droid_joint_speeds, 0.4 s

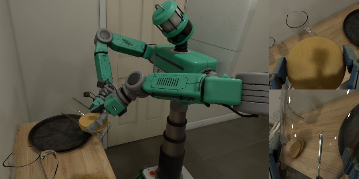R joints 111 14 39 114 164 -44 11, 544 7 150, 66 64 -39, 19 -65 -74, 103. L joints 132 56 53 125 63 47 66, 553 265 309, 73 -22 -65, -29 -96 0, 97. Torso joints 332. Camera 645 891 701, -34 -85 -39, -93 35 4

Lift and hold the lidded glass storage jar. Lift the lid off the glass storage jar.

[0.11, 0.17, -0.19, -0.03, -0.20, 0.59, 0.73, 0.20, 0.00, 0.01, 0.00, 0.00, 0.00, 0.00, -0.01, 0.25, 0.000]
